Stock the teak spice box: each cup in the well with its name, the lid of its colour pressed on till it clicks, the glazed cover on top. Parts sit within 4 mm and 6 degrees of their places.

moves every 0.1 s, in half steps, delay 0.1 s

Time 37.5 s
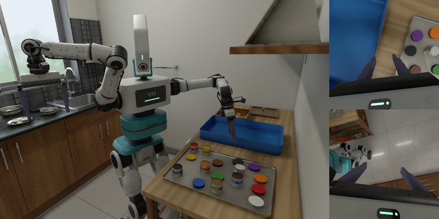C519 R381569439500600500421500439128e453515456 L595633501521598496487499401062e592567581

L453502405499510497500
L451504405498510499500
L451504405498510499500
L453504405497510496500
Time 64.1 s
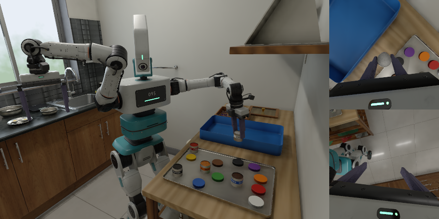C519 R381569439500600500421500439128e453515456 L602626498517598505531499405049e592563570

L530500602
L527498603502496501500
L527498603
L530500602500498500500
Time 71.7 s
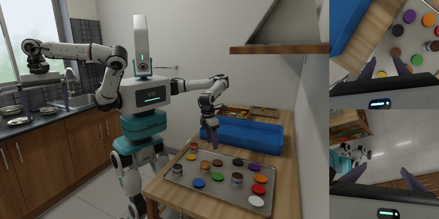C519 R381569439500600500421500439128e453515456 L561635480517598504522500402062e586562543

L452506407e448500412
L458504419497504501500
L466502434497504501500
L483502463
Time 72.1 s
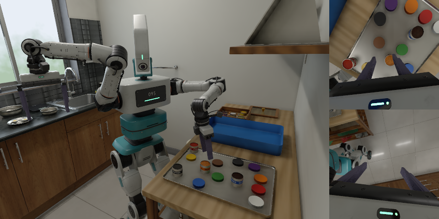C519 R381569439500600500421500439128e453515456 L551637460517598504519501402062e575562523

hold
hold
L502500501
L500504500
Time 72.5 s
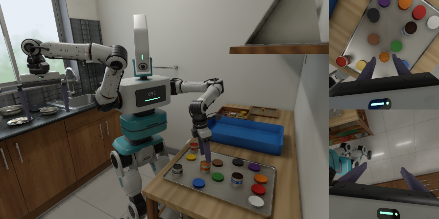C519 R381569439500600500421500439128e453515456 L548637455517598503518500402062e572563519

L500526500
L502548501
L503552499
L501546498500500500483
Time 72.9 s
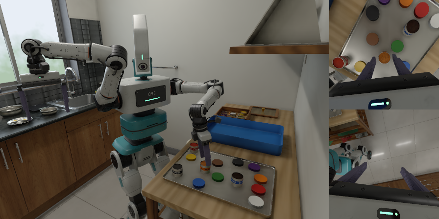C519 R381569439500600500421500439128e453515456 L548642455517598503518500402062e572566519

L500528500
L500510500
hold
L500500500
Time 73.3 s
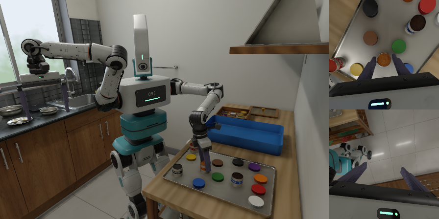C519 R381569439500600500421500439128e453515456 L549649455517598503518500402049e572569518

hold
L500500500500500500494
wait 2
L500468500
L501432503
L504410511500496500500
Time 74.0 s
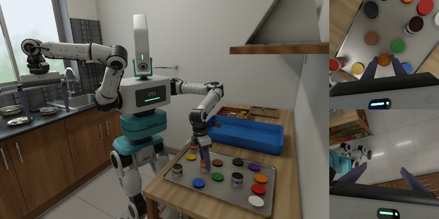C519 R381569439500600500421500439128e453515456 L549642455517598503518499402049e573565519

L509408522500492500500
L524432552501490498500
L539462579503488499500
L546484592502488501500
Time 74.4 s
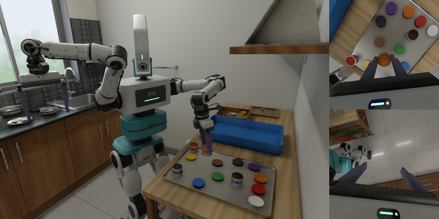C519 R381569439500600500421500439128e453515456 L552627464518598503524499403049e576559525

L548496597502488501500
L548500597502486501500e541496594
L548502597502486501500
L548502597502488501500
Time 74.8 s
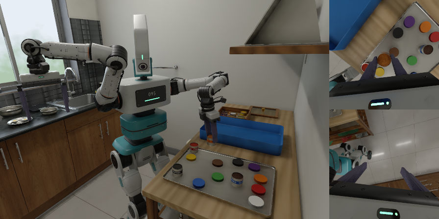C519 R381569439500600500421500439128e453515456 L563626485517598505533499406049e587557545

L549500595503488499500
L548500597503488499500
L548500597500488500500
L548500597500488500500
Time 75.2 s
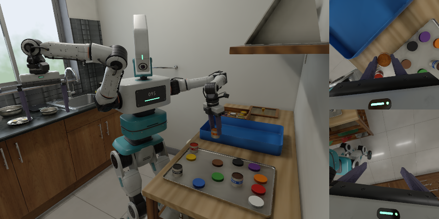C519 R381569439500600500421500439128e453515456 L574626507516598507541499409049e591560568

L548500597503486499500
L546500596503486499500
L546500596502488501500
L545500598500488500500
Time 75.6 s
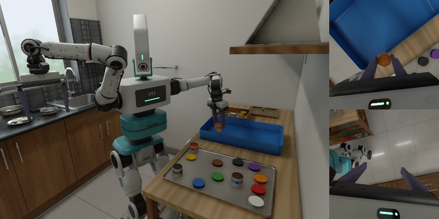C519 R381569439500600500421500439128e453515456 L584626528515599508550499414049e589565593

L543498597501488498500
L543498597503488499500
L543500599503488499500
L543500599502488501500e441532569
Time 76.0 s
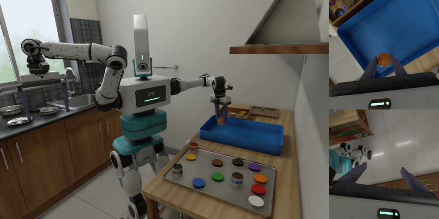C519 R381569439500600500421500439128e453515456 L595626553514599509559499419049e575573620

L543500599501488498500e441534560
L541500598501488498500e439526555
L538500599503486499500e442504549
L538500599502486501500e445484544
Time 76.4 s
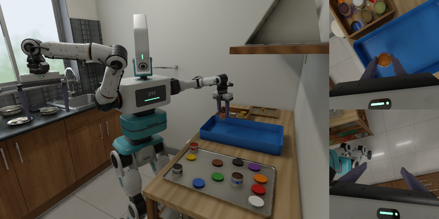C519 R381569439500600500421500439128e453515456 L603626572513599510565499424049e565578630

L537500601502488501500e444474541
L540498600501488498500e451474532
L540498600501488498500
L538500599501488498500
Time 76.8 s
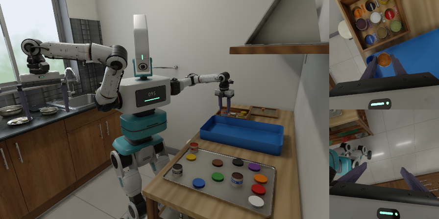C519 R381569439500600500421500439128e453515456 L611626595512599512573500431049e553574639

L535502600501488498500
L535504600501488498500e480504508
L537506601503488499500e486506506
L537508601503488499500e495502502
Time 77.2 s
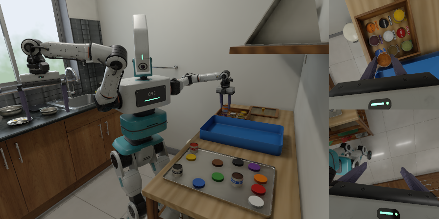C519 R381569439500600500421500439128e453515456 L619627617511599513579499438049e546573642

L535508600501488498500
L536508598501488498500
L537508596503488499500
L534506584503488499500e526500488
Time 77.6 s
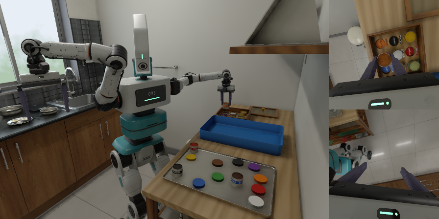C519 R381569439500600500421500439128e453515456 L627629640509599514584500446049e546573642

L527504567501492498500e526506488
L515502537501496498500e514502494
L506500510
hold
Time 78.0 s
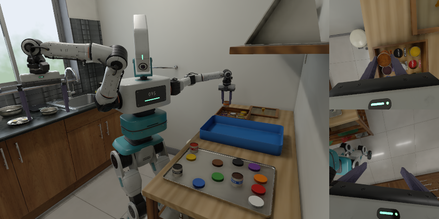C519 R381569439500600500421500439128e453515456 L632630652509599514587499450049e551573640

hold
hold
hold
L501528498
L503558499
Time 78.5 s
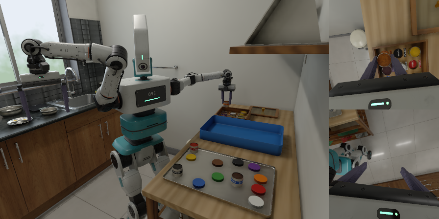C519 R381569439500600500421500439128e453515456 L632631652509598515587499450049e551573639

L503566499
L501558498
L500546500e503512499
L500534500500500500510e498514499
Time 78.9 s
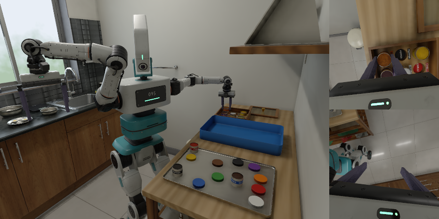C519 R381569439500600500421500439128e453515456 L632644651509598515587500450049e551575639

L500520500500500500507
hold
hold
hold
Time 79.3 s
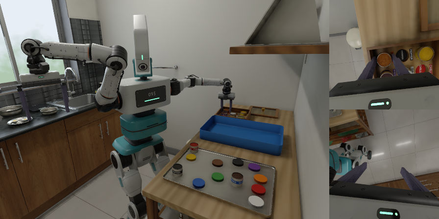C519 R381569439500600500421500439128e453515456 L632648652509598515587499450056e551577639

hold
L500500500
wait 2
L500468500
L497434496500502500500
L492420480500508500500
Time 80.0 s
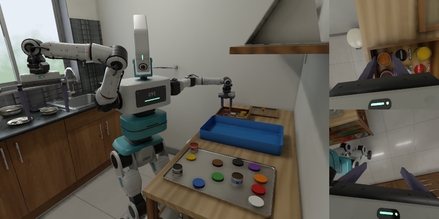C519 R381569439500600500421500439128e453515456 L632641651509598515586499450056e551575640

L485424457500512500506e490488506
L482454429500514500500e490498506
L480486405500514500500e491502505
L479502394499514502500e500502500
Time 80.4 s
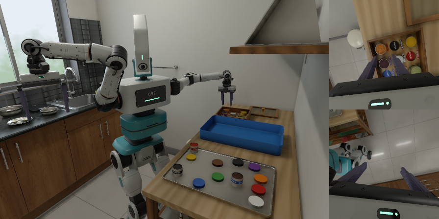C519 R381569439500600500421500439128e453515456 L629630640511598514582499442061e548573641

L481504390499514502500e509504495
L482504391499514502500e518502491
L482502391499514502500e521500490
L482502393499514502500e527498486
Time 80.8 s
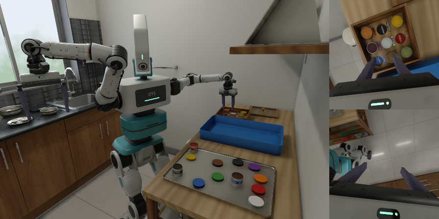C519 R381569439500600500421500439128e453515456 L625631616512598513575500434062e549574640

L479502394499514502500e531502482
L474502394498514499500
L472504395498514499500
L468504397499516502500
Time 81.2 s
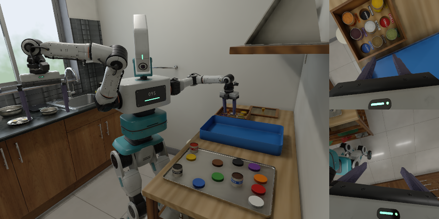C519 R381569439500600500421500439128e453515456 L620631592514598512567500426062e556573637

L466502398499516502500
L457502401497514501500
L450502402497514501500
L446502406499514502500
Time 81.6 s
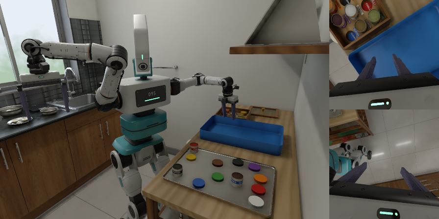C519 R381569439500600500421500439128e453515456 L611632570515598510559500419062e565572630

L441504411500514500500
L435504414500514500500
L429502418499514502500
L424502423499514502500
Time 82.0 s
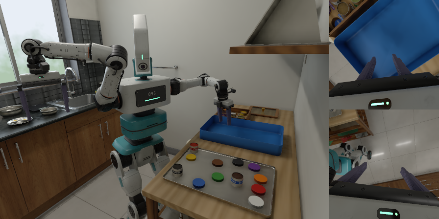C519 R381569439500600500421500439128e453515456 L595632548516598509548500412062e578572616

L423502426499514502500
Re498500499 L419502429499516502500e541494426
L416502430499516502500
L415502433497514501500
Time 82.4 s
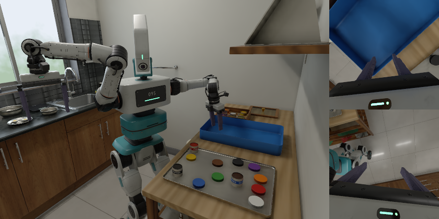C519 R381569439500600500421500439128e453515456 L580633533517598507539500408062e585571604

L414506435499514502500
L413508437499514502500
L413510437499514502500
L414512435499514502500e500496373
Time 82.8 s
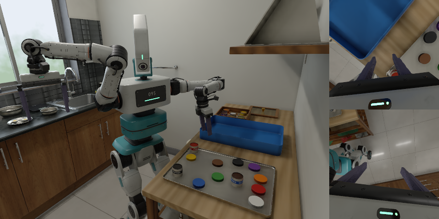C519 R381569439500600500421500439128e453515456 L560634519517598505529500404062e592571580

L418512435499514502500
L430510439499512502500
L445510448499510502500
L469506472
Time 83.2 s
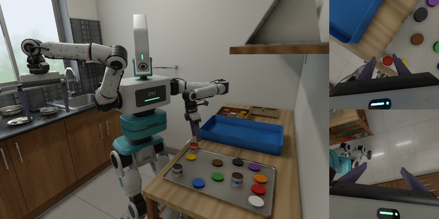C519 R381569439500600500421500439128e453515456 L543637504518598504519500402062e589571549

L491502491
hold
L500500500498502499500
hold
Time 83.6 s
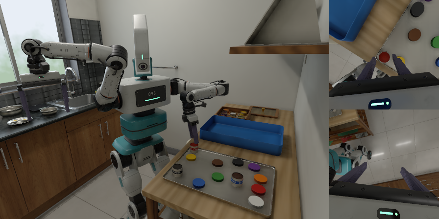C519 R381569439500600500421500439128e453515456 L541637503517598503518500402062e589571547

L500500500500500500500
L502504501
L502524501
L502544501
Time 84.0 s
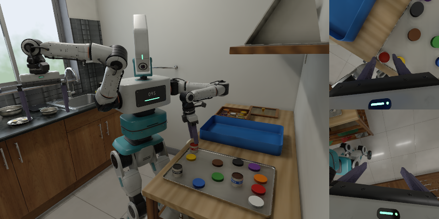C519 R381569439500600500421500439128e453515456 L541638503518598503518500402062e589572547

L503550499
L500546500500500500483
L500528500
L500510500
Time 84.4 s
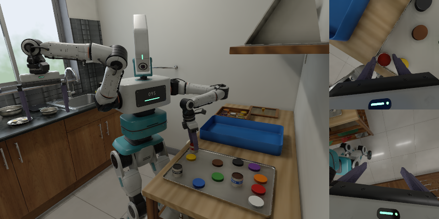C519 R381569439500600500421500439128e453515456 L542648503518598503518500402062e589577547

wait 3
L500500500500500500494
hold
hold
L500468500
L500432500
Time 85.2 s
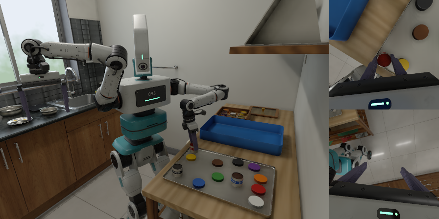C519 R381569439500600500421500439128e453515456 L542648503518598503518500402049e589577547

L508410506
L522408515500498500500
L549432531e514460567
L576464544500496500500
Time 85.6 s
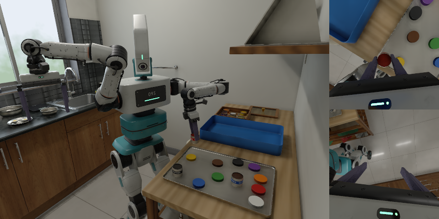C519 R381569439500600500421500439128e453515456 L544631504518598502518499402049e590569551

L591486551
L595496551503496499500
L597500548
L597500548501498498500
